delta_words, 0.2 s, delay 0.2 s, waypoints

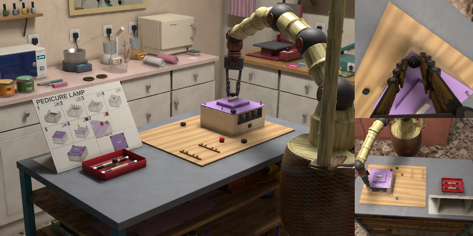R 271 704 2524, -1 100 1, 98 1 -20, 28. Base. Camera 844, 0 31 95, 100 0 0

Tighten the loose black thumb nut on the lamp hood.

R right 1 up 1 away 1 tipaway 0 close 10 B501501500
